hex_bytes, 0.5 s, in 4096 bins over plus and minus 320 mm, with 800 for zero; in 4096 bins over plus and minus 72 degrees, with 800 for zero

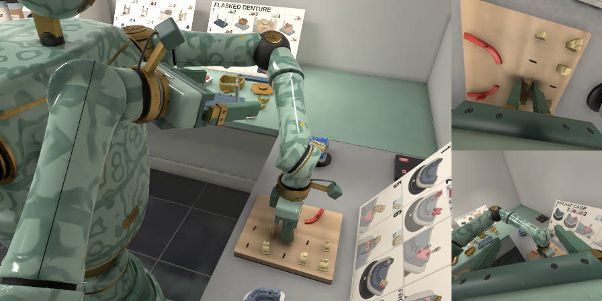R -3 246 500, 70 29 65, 66 7 -75, 110. L 142 641 583, 0 100 -1, -34 -1 -94, 22. Base. Camera 1533, 0 58 82, 100 0 0

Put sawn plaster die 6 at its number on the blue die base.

8008008008008008000008047FF8038017FE7F2FFF800800800
